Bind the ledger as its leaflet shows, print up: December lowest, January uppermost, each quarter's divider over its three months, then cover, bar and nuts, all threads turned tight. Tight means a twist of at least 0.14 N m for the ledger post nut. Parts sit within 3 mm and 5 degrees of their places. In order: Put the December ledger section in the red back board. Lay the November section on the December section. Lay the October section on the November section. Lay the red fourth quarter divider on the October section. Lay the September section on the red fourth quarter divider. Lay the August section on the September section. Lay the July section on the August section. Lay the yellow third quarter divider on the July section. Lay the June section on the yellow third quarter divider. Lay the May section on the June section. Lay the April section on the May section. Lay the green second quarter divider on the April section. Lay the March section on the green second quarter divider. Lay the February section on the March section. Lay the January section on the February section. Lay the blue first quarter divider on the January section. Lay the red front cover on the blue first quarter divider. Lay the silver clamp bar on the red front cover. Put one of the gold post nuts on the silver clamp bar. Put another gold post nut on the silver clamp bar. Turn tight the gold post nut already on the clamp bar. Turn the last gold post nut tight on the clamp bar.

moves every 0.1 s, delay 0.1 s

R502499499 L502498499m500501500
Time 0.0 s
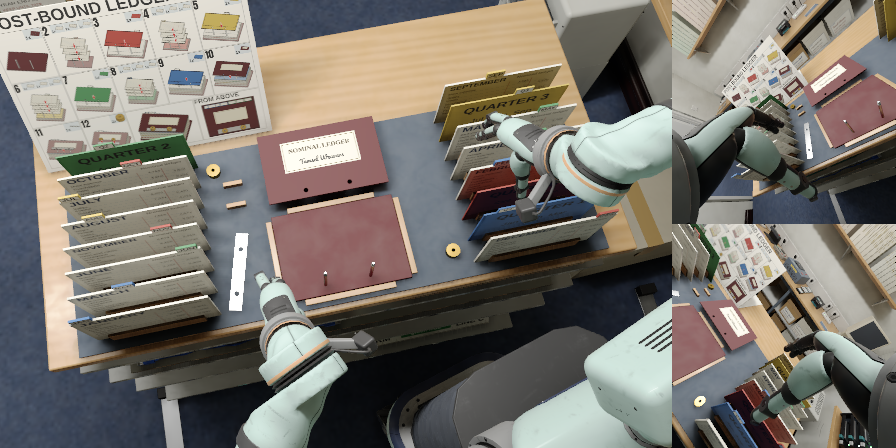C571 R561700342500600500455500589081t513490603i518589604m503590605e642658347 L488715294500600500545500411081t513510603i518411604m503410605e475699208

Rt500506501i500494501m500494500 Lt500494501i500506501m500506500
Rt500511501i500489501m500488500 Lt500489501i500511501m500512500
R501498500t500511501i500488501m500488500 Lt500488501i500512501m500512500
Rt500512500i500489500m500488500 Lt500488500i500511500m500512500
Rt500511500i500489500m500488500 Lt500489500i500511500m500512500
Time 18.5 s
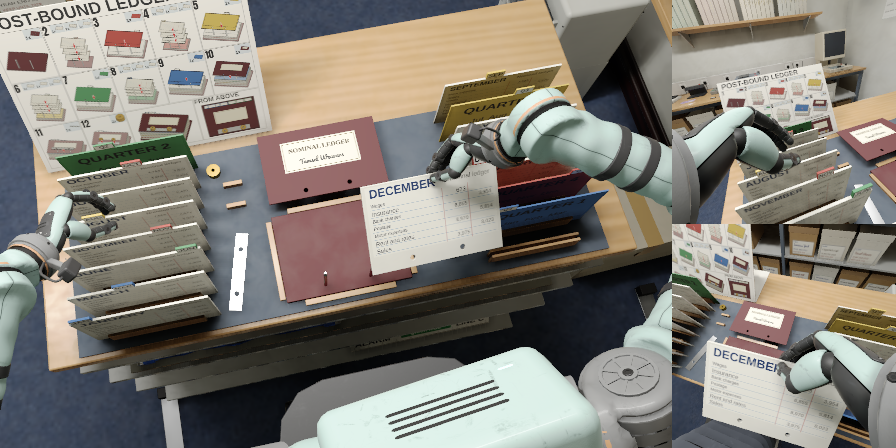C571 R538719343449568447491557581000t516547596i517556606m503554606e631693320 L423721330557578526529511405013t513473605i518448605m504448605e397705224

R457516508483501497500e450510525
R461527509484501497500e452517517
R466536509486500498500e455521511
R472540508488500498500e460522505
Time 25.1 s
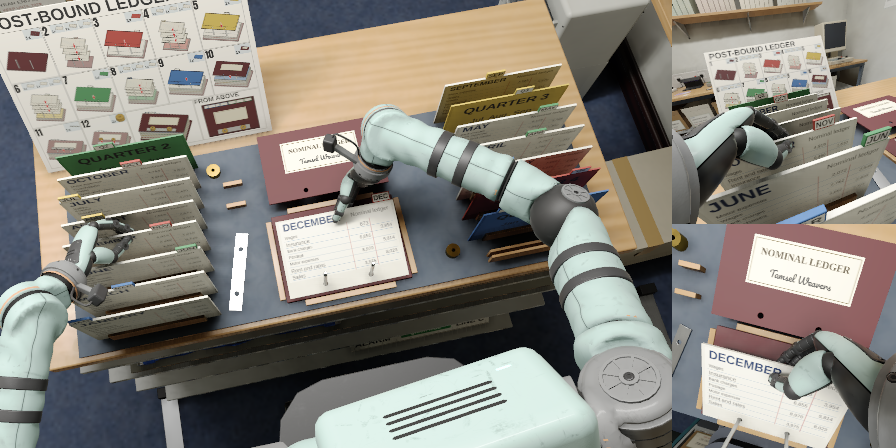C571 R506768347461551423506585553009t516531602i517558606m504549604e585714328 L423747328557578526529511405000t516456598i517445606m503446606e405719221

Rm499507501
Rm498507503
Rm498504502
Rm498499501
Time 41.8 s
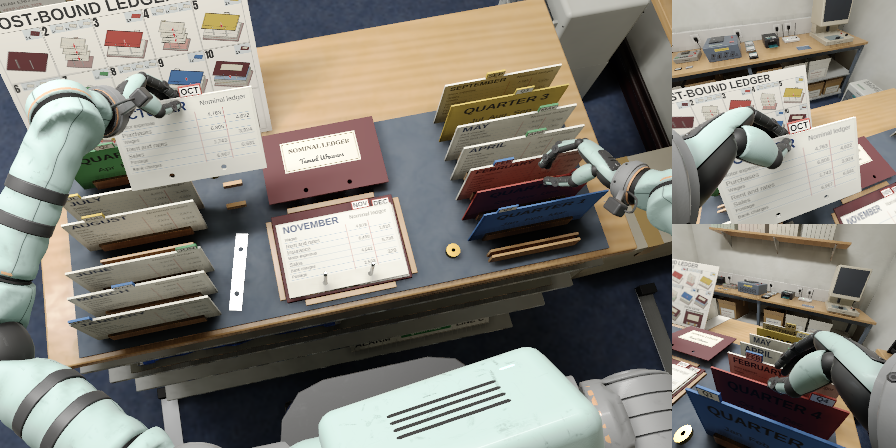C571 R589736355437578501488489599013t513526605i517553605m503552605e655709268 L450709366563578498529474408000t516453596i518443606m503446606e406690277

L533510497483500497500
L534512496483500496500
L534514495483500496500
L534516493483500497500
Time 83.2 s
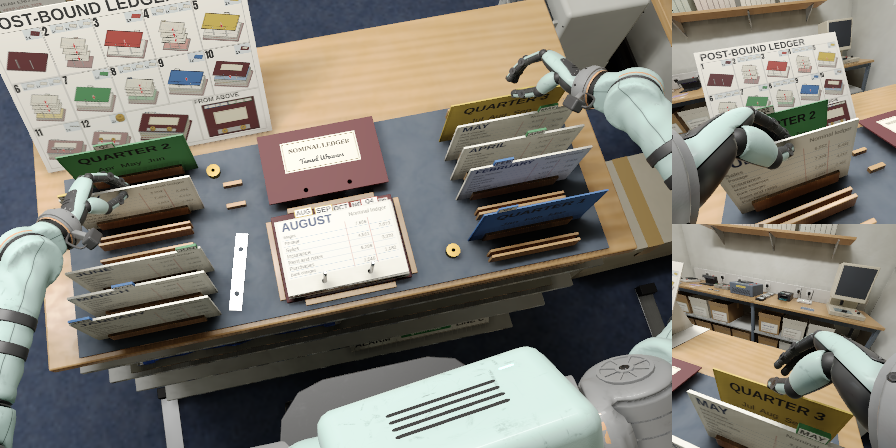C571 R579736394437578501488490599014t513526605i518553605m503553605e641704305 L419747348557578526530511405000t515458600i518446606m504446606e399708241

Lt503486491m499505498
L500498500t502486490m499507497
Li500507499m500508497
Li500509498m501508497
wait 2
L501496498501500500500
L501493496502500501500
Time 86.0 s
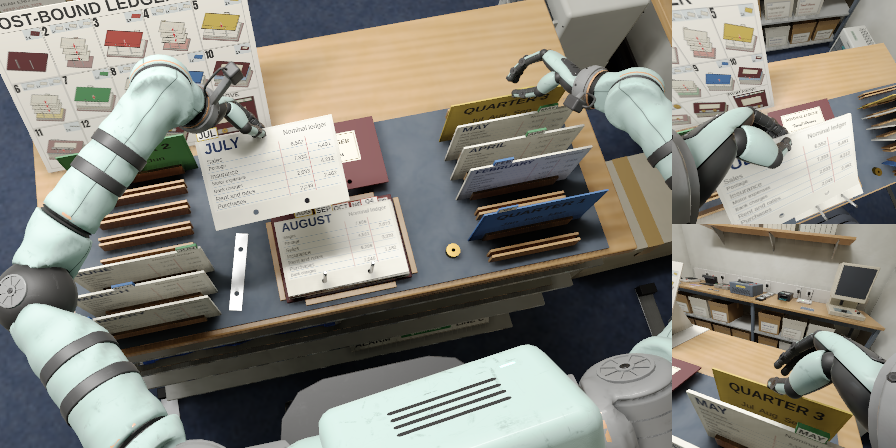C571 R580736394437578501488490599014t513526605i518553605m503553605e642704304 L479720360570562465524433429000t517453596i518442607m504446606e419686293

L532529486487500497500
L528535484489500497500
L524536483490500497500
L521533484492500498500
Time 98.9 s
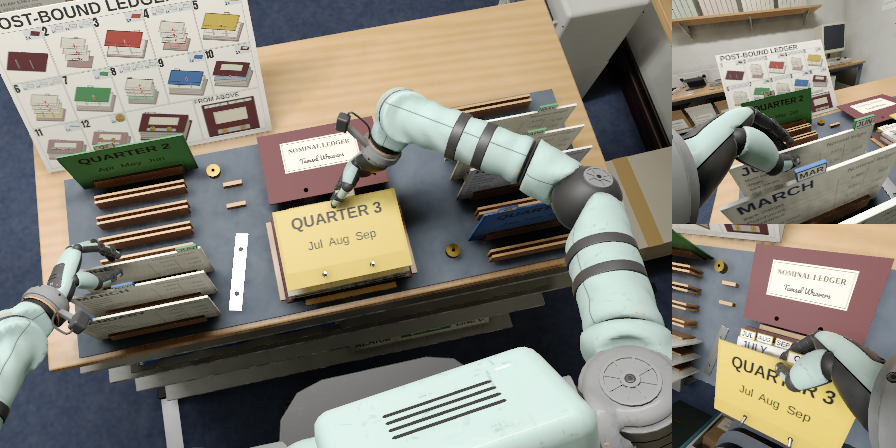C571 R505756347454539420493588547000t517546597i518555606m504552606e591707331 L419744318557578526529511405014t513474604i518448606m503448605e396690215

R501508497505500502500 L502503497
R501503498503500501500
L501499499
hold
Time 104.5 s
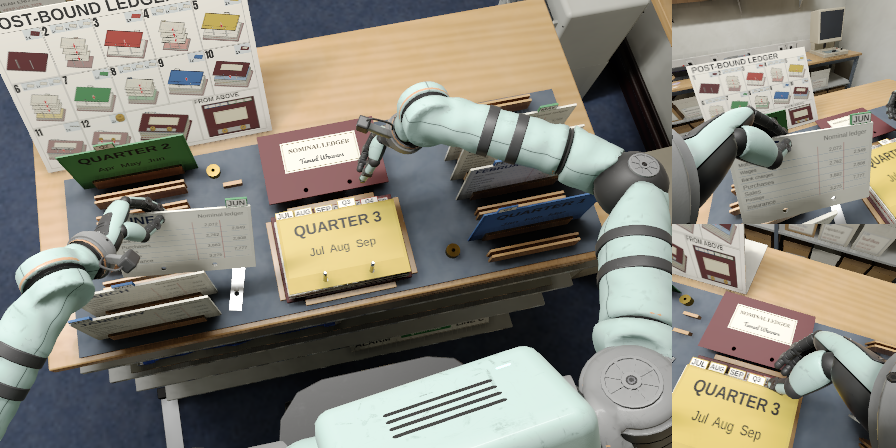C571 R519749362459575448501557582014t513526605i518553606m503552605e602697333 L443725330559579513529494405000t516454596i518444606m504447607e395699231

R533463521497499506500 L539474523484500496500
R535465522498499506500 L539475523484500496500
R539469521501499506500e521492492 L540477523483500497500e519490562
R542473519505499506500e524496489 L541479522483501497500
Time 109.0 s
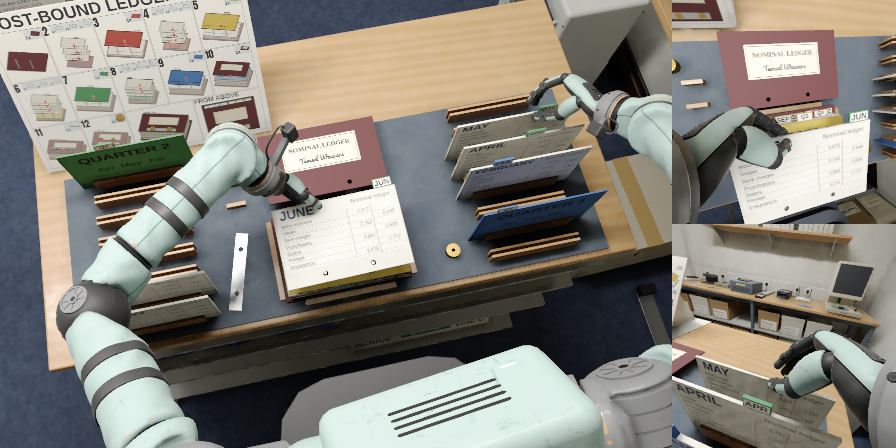C571 R588741386437578501488489599014t513526604i518552606m503552605e648702296 L498752345579542455522413456000t516454596i518444606m504447607e426709291

R500510497 L500511498501500502500
R500507496 L500517498502500502500
R499504496 L499516498502500501500
R499502496 L499510498502500501500
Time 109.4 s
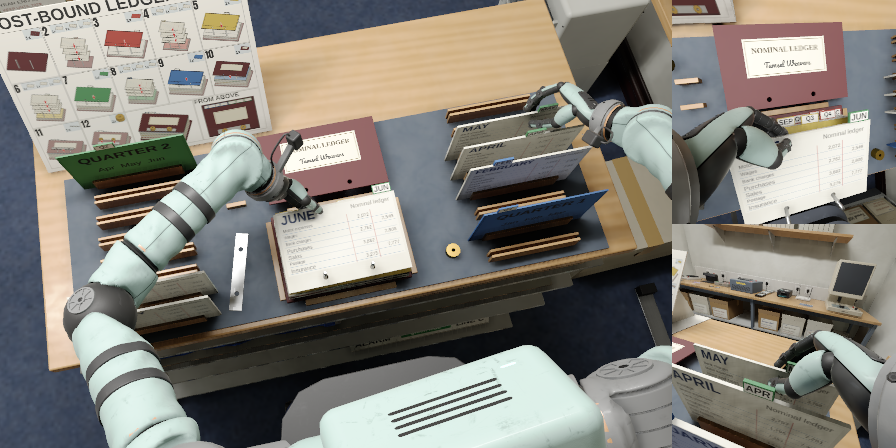C571 R588746385437578501488489599014t513526604i518552606m503552605e648705295 L499758345578545456524414455000t516454596i518444606m504447607e428711291

R499501497 L499504498
L500500498501500500500
L500499499
hold
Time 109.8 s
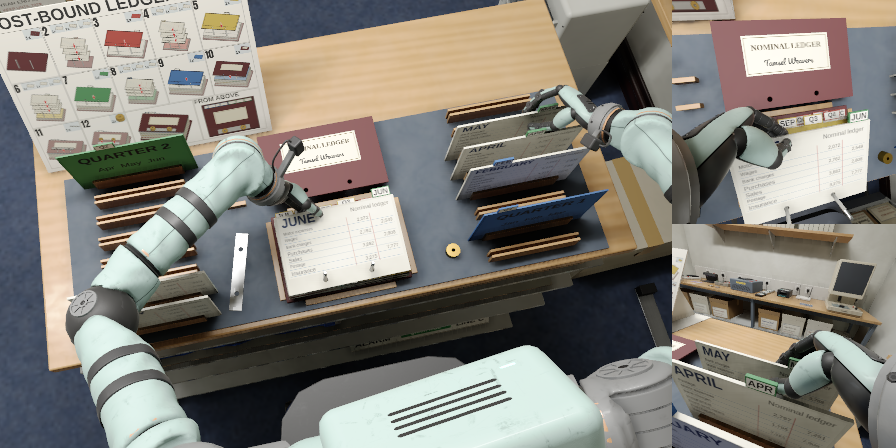C571 R588747385437578501488489599014t513526604i518552606m503552605e648706294 L499760345577547457525415453000t516454596i518444606m504447607e428712290

Rt500506500
Rt502516495
Rt502516494
Rt503516493
Rt503515492
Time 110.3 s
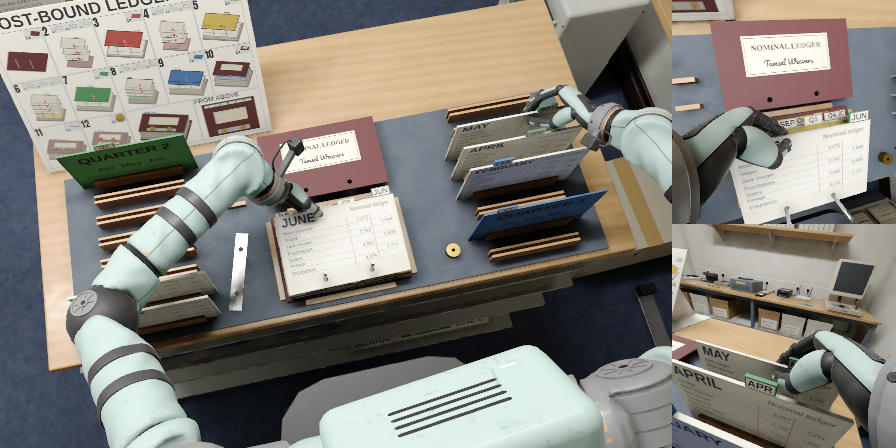C571 R588747385437578501488489599002t514538601i518553606m503553605e648706294 L499760345577547457525415453000t516454596i518444606m504447607e428713290

Rt503514491i500499499m500498499
Rt503514491m501496499
Rt502514491i500496499m501494498
Rt502514490i500493498m501492497
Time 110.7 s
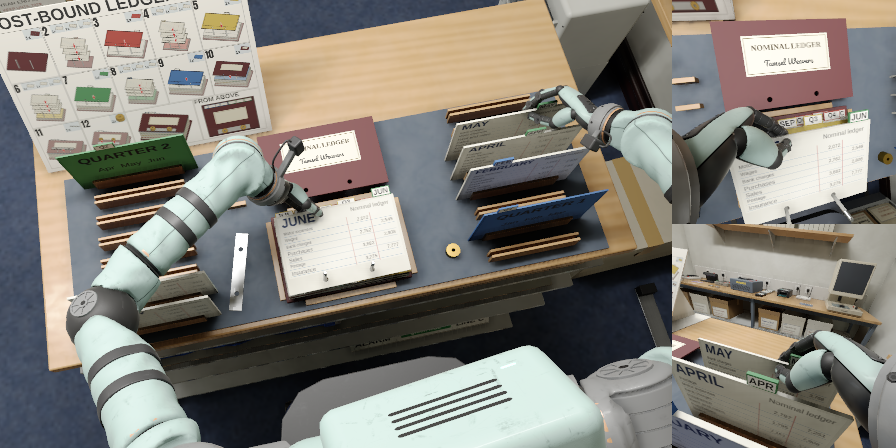C571 R588747384437578501488489599000t515544598i518555606m503555606e648706294 L499760345577547457525415453000t516454596i518444606m504447607e428713290

Ri499492498m500492497
Ri499492498
hold
hold
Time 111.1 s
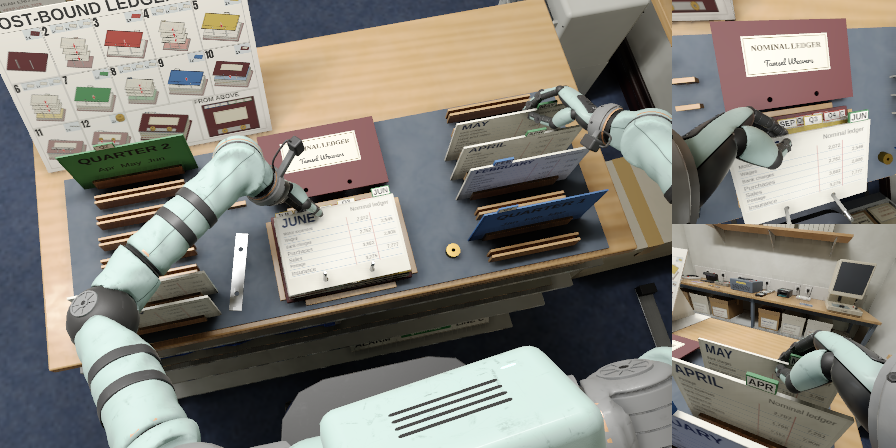C571 R588747384437578501488489599000t515544598i518555606m504554606e648706294 L499760345577547457525415453000t516454596i518444606m504447607e428713290

hold
hold
hold
Lt500501500i500500499m499501498
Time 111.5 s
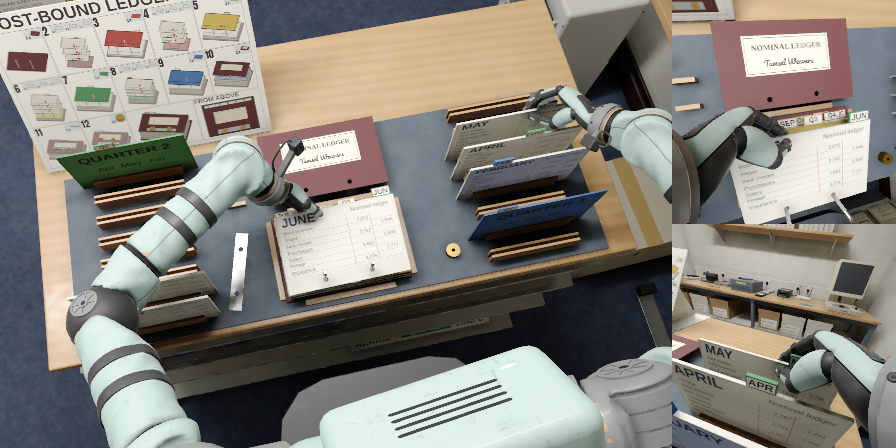C571 R588747384437578501488489599000t515544598i518554606m504554606e648706294 L499760345577547457525415453000t516454596i518444606m504447607e428713290

Lt499510503
Lt500512504m498501498
Lt500513504m499504498
Lt499511503m500504499
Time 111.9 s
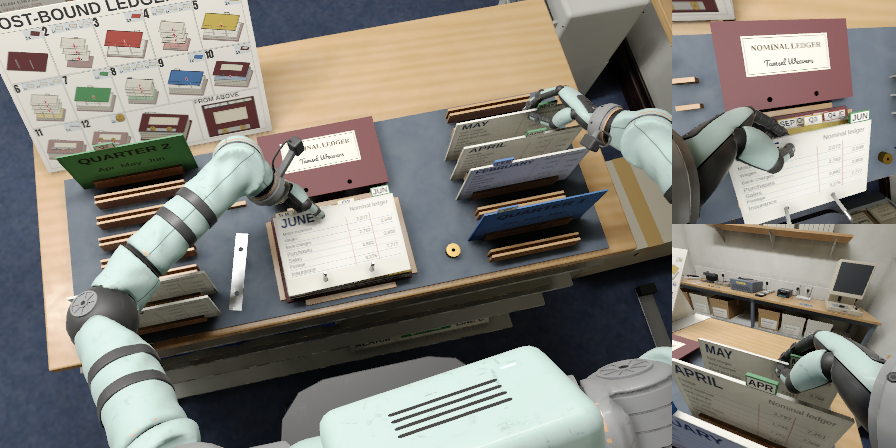C571 R588747384437578501488489599000t515544598i518554606m504554606e648706294 L499760345577547457525415453005t516463599i518444605m502447605e428713290

Lt499504501m501504499
Lt499499499m502503500
Lm502501501
Lm502499502
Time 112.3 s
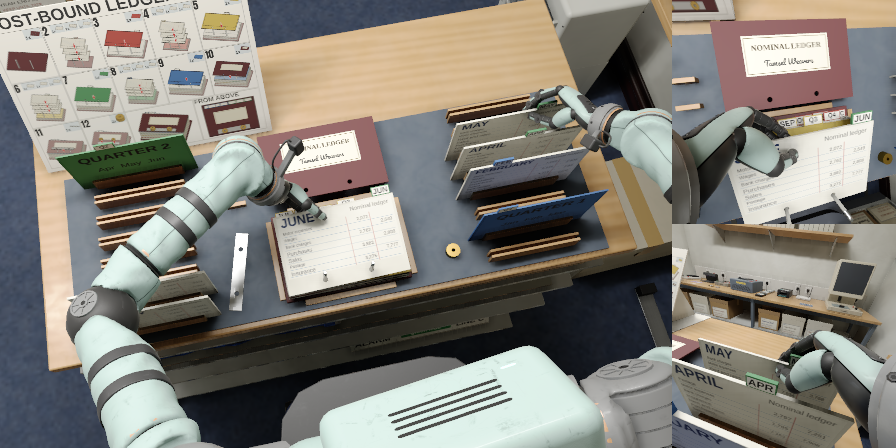C571 R588747384437578501488489599000t515544598i518554606m504554606e648706294 L499760345577546457525415453008t515468600i518444605m504450604e428713290

Lt500498500m501496502
Lt500499500m499495501
Lm498495500
Lm498498499
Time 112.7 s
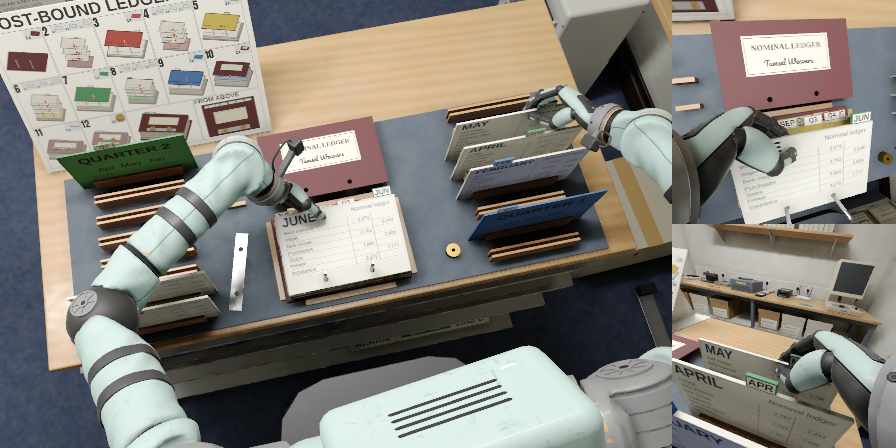C571 R588747384437578501488489599000t515544598i518554606m504554606e648706294 L499760345577546457525415453009t515466600i518444605m504446607e428713290

R500497499 Lt498507504i500499500m500503499
R500495497501500500500 L499500500502500504500t498508504i500501500m500504499
R499492496502500500500 L498501501505500509500t499501502i500505499m500505499
R499486496504500501500 L497501502507500512500t500492498i500509498m500505498
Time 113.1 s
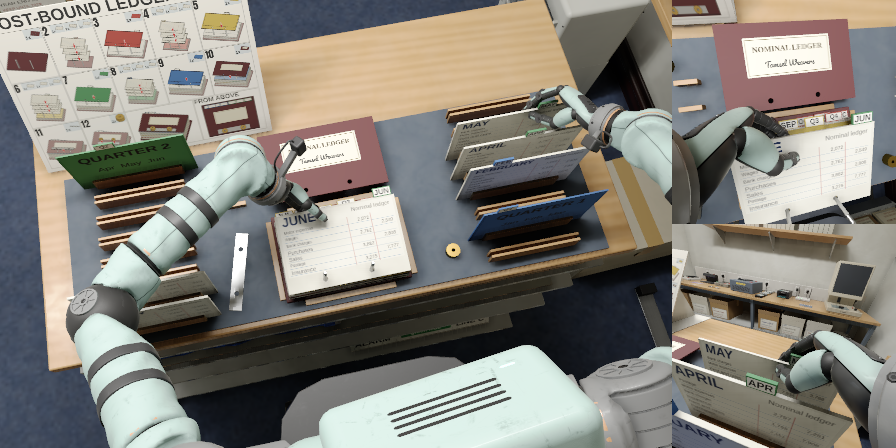C571 R588746384437578502488488598000t515544598i518555606m504554606e648706294 L498761345575551458529417452015t513472603i518444605m503447606e428712291

R499480497507500502500 L496500505509500514500t501488496i499509497m500505497
R494471497506499501500 L494499507509500515500t501489496i499508498m500505498
R488462499504499500500 L492496508509500514500t500494499i500505499
R479456501499500500500 L488489505510500509500t500494498
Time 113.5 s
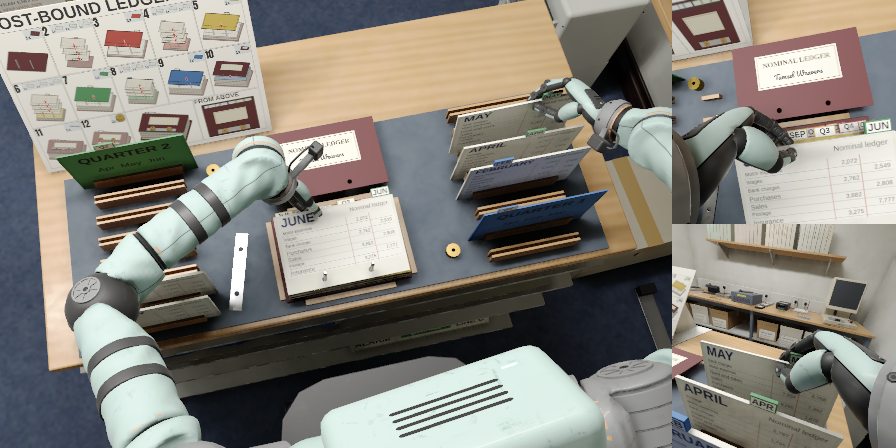C571 R587736384436576508488479597000t516545597i517555606m504553605e650702292 L496762348562571465545432442002t514465602i517451604m503451604e429708293

R472454503493500499500t502513491i500493498m500496498 L484481500511500504500t500497500m501504499e484494492
R468453503490500498500m500497499 L475471501511502500500t500499500i500499500
R466454502488500498500 L467466504511504497500t499511503i500494502m500494502
R463459501487500498500t501512492 L463465507510505496500m500493502
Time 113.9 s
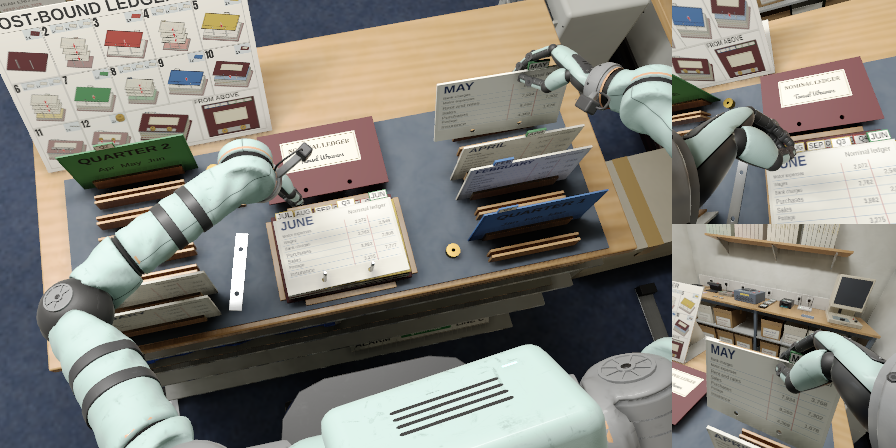C571 R575716385438578500488490599000t516545597i518556606m504553605e649690300 L487753350557579477547445431000t513464602i518453603m504454603e422704290

R458464501486500497500m500497499 L462466509509505495500
R454471501485500497500t500512492 L462467511508506495500
R451477500484500497500 L461468511509506496500
R449482500483500497500 L459471512510505496500
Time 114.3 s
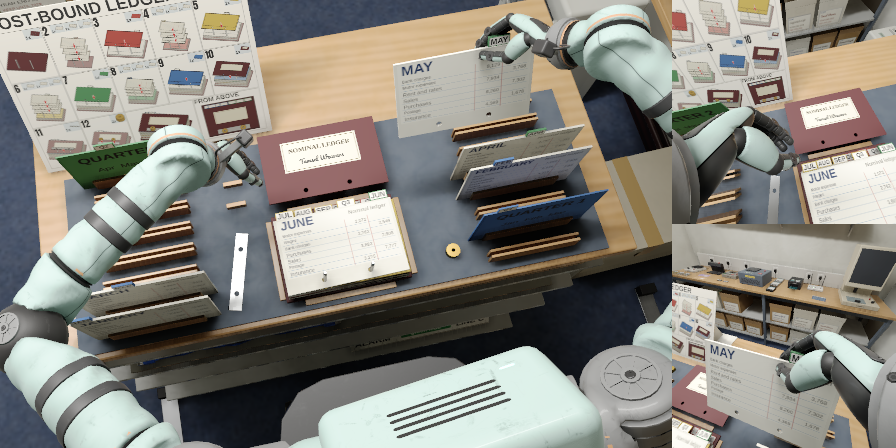C571 R556703385441579482488513598000t516546597i518556606m503554606e637683316 L470738355561578483538453420013t513473604i518448605m504448605e411698282

R448486499482500497500 L457474512511505496500
R449493496482500497500 L455478512513504498500
R452500492483500497500 L455483513516503500500
R458509488483500497500 L457489513517502501500
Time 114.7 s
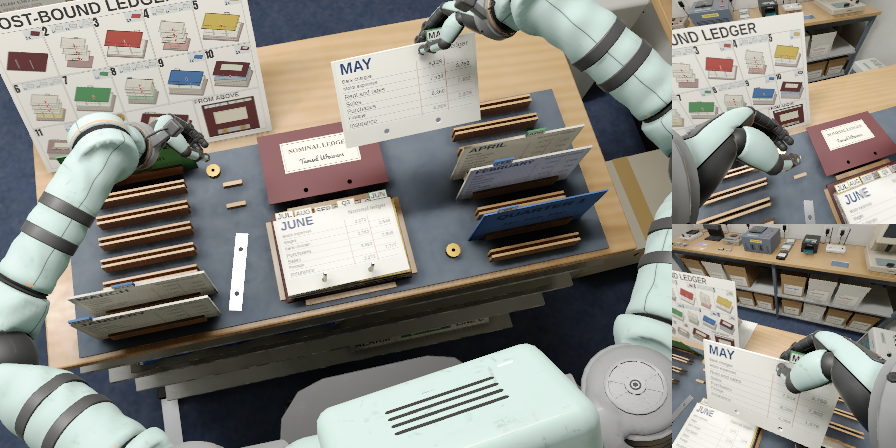C571 R533699383446574460489541590000t516546597i518556606m503554606e617677330 L450728361563578494530468410014t513474604i518448605m504447605e405695274

R464518484482499497500 L458495512518501502500
R471527479482499498500 L460500511518501503500
R477535475483500499500 L461504510517500504500
R484540473484500500500 L461510508516499504500
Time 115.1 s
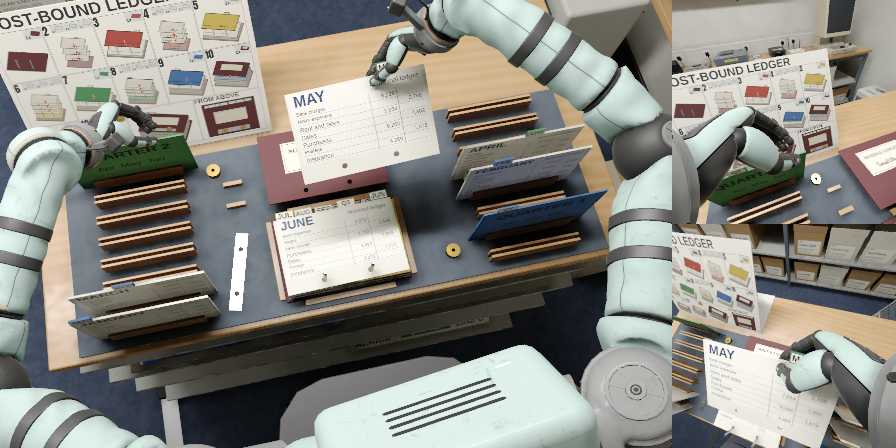C571 R517709375450562440491565575000t516546597i518556606m503554606e601677336 L431727367560579513529494404014t513474604i518448605m504447605e402699266

R490542472486500500500 L463516506514500503500
R494544472487499500500 L471519501508500502500
R496544472487499500500 L481518498
R496541473488500500500 L491510497
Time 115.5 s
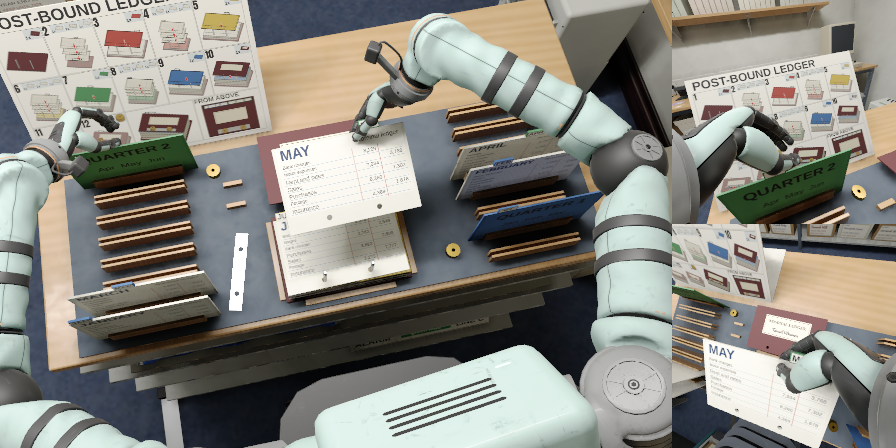C571 R513729362451548427491580559000t516546597i518556606m503554606e598688336 L415734369557578526529511405014t513474604i518448605m504447605e403707262

R497537475489500500500 L499503498
R498529480491499500500
R499521486494500500500 L502498499
R500510492497500500500
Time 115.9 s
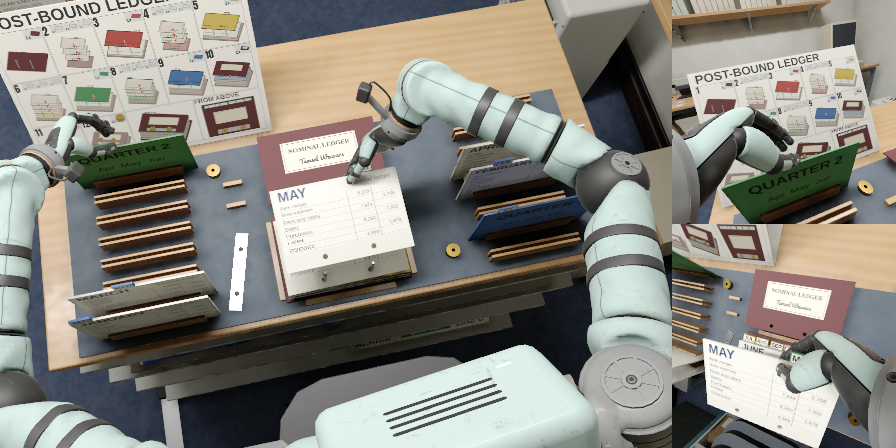C571 R511744352451537421491588546000t515546597i518556606m503554606e597699334 L414737369556578526529511405014t513474604i518448605m504447605e404708262

R501502497
R501499499
hold
hold
hold
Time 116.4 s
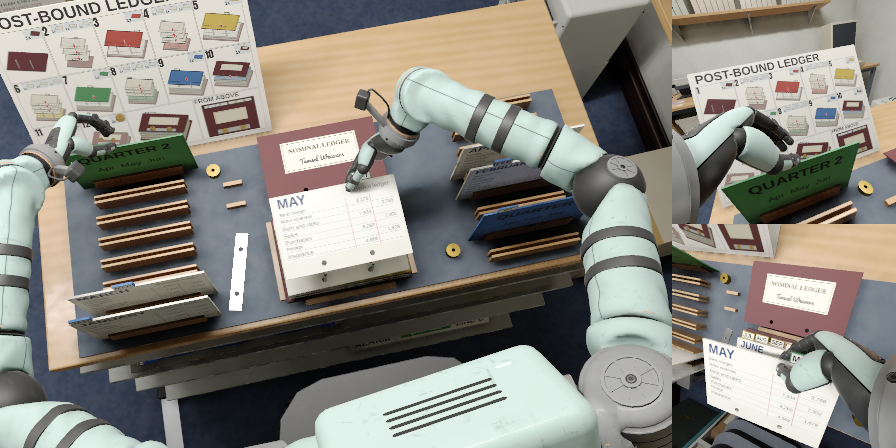C571 R511746351452535420491589545000t515546597i518556606m503554606e596701333 L414737369556578526529511405014t513474604i518448605m504447605e404708262

R502498499 L503498499
R503498500
L502498499
hold
hold
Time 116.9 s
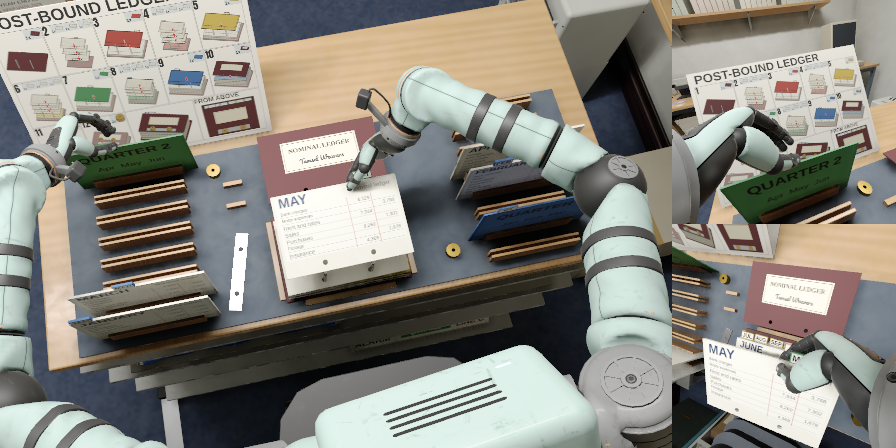C571 R511746351452535420491589545000t515546597i518556606m503554606e597701333 L414736369556578526529511405014t513474604i518448605m504447605e404708262

R502500495500501500500
R503501491 L502498499
R503501491500501500500
R502500494
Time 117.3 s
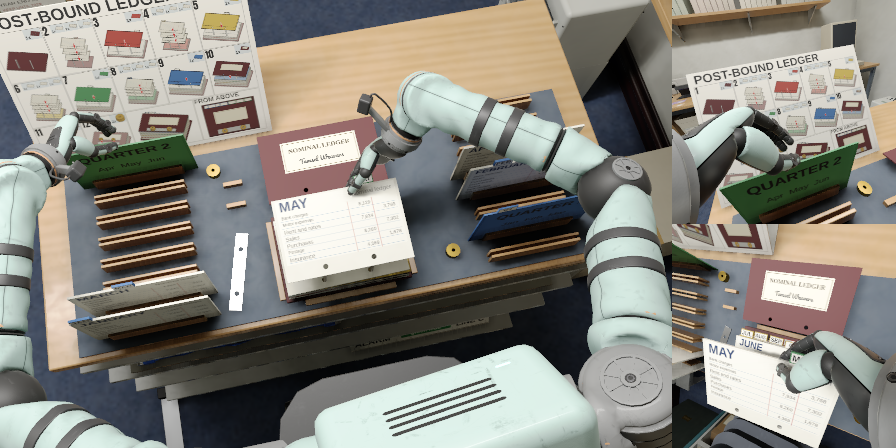C571 R512746349451536421492589545000t515546597i518556606m503554606e598701333 L414737369556578526529511405014t513474604i518448605m504447605e404708262

R502502497
R501503499
R501504499
R501505499
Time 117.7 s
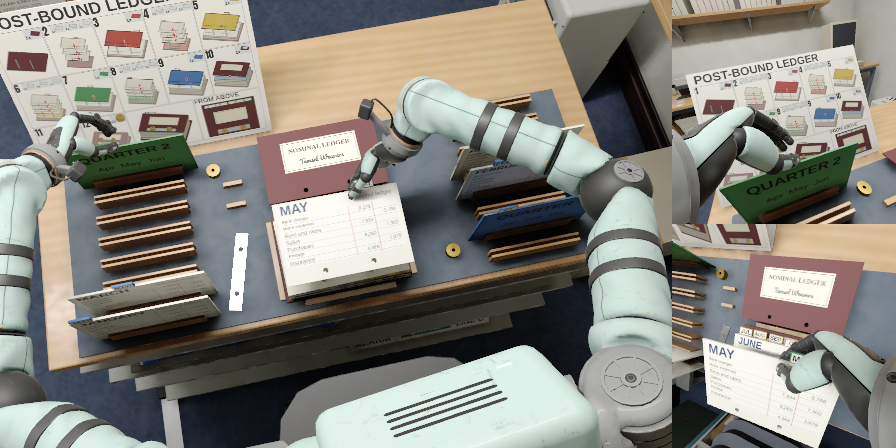C571 R512748348450536421492589545000t515546597i518556606m503554606e599702332 L414736369556578526529511405014t513474604i518448605m504447605e404708262

R501505499
R501505498500501500500
R501504499500501499500
R500504499500500498500 L501498499
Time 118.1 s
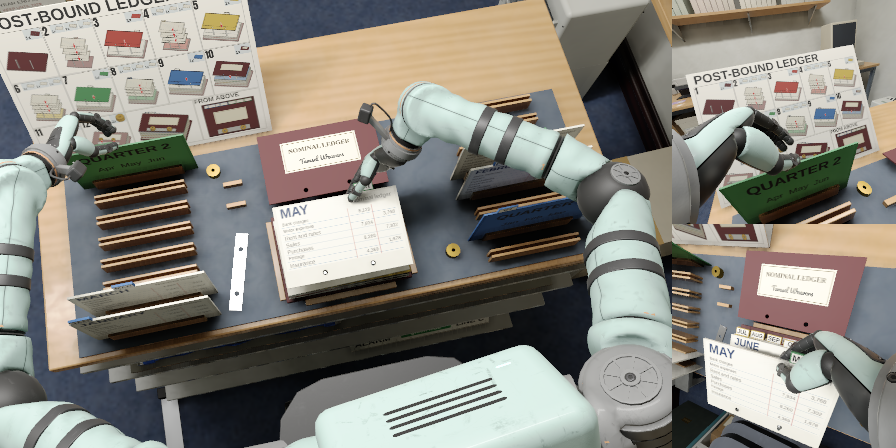C571 R512751348450536421493589545000t515546597i518556606m503554606e599704332 L414736369556578526529511405014t513474604i518448605m504447605e404708262

R500510499501500497500
R500516499502500497500
R501514499
R501510499501500500500
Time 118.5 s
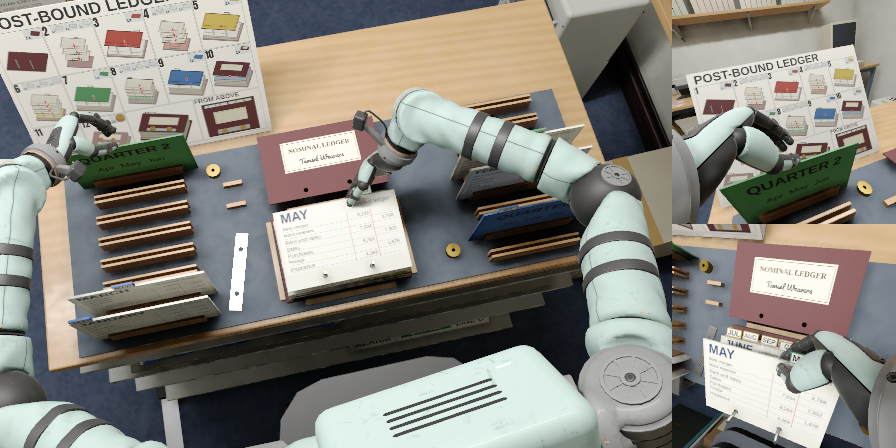C571 R511757348452539422496589546000t515546597i518556606m503554606e597705331 L414736369556578526529511405014t513474604i518448605m504447605e404708262

R501504499501500500500
hold
hold
Rt501491502i500499499
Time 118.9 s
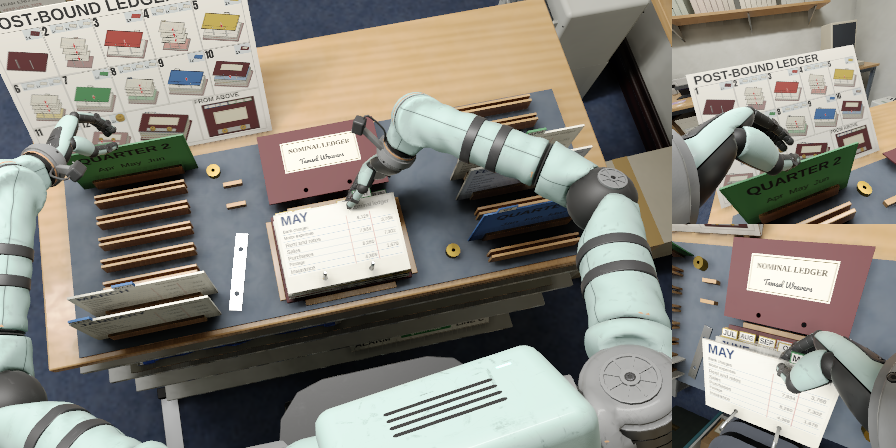C571 R511759348452539422496588547000t515546597i518556606m503554606e596706331 L414736369556578526529511405014t513474604i518448605m504447605e404708262

Rt502490503m500495498
Rt502489504m500493498
Rt501487503
Rt498493501
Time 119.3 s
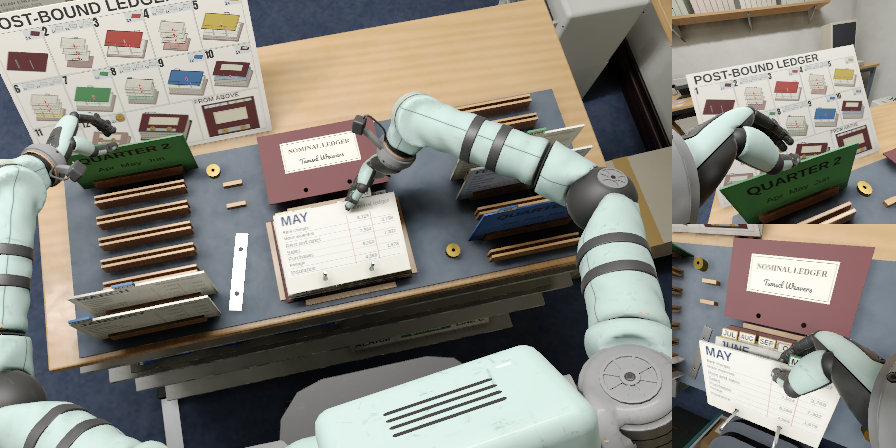C571 R511759348452539422497588547004t517536600i518555605m503549604e596706331 L414736369556578526529511405014t513474604i518448605m504447605e404708262

Rt497499500m500501501
Rt498503499m500506501
Rm500507501
R501499499m501506501
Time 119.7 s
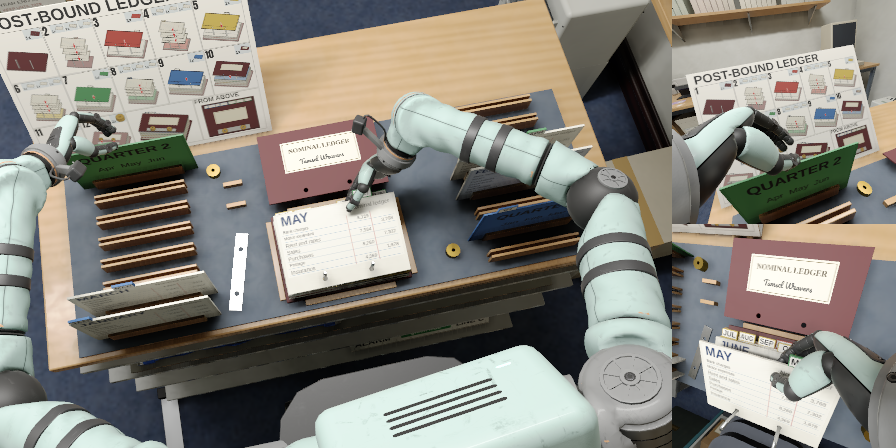C571 R511759348452540422496588547009t515532600i518555605m503552605e596706331 L414736369556578526529511405014t513474604i518448605m504447605e404708262

hold
Rm500499500
Rm499497500
R502499499501500500500t498493504i500501500m499496499
R502500500504500498500i500499500m500499499
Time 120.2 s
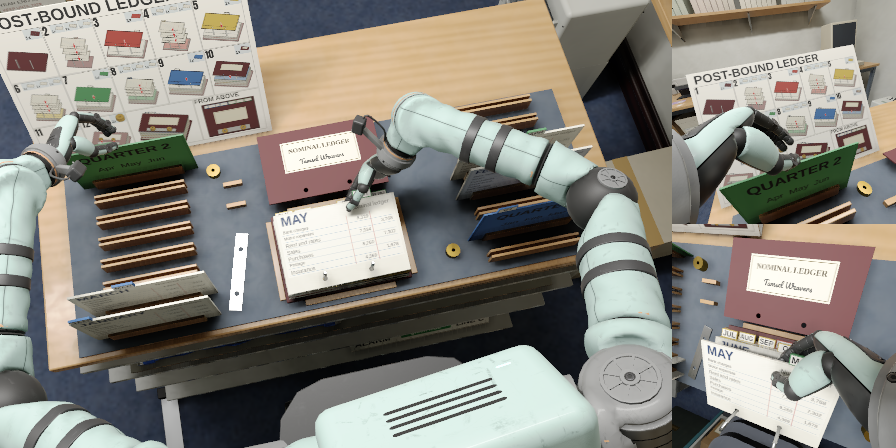C571 R511759348452540422497588547009t515533600i518556605m503554606e596706331 L414736369556578526529511405014t513474604i518448605m504447605e404708262

R502501503508500495500t499499502i500496499m500498499
R503501508512500492500t500509498i500492498m500497498
R503501512514500491500t501512496i500491497m500496498
R504500516515500490500t501510497i500492498m500496499
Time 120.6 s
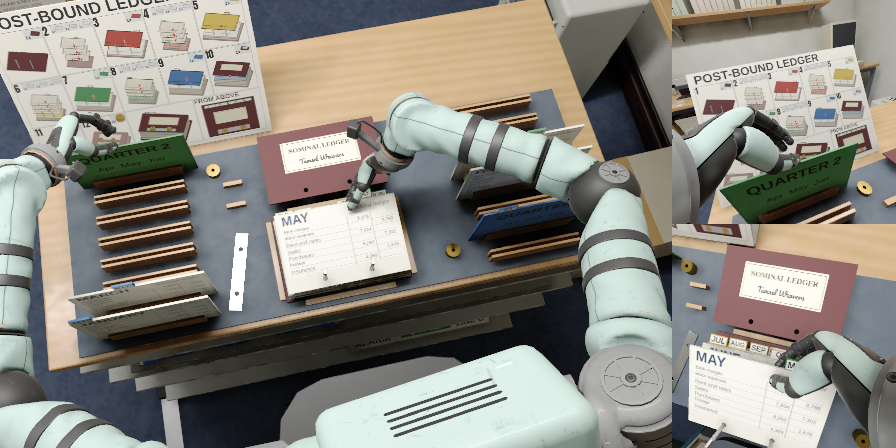C571 R512760351456554429504581559005t514533602i518551604m503551604e596704332 L414736369556578526529511405014t513474604i518448605m504447605e404708262

R506498517515500491500m500497500
R510490512514500495500t500504499m500497500
R515479508511500500500t499500500i500500501
R522468511507500504500t499497502i500502501m500498500
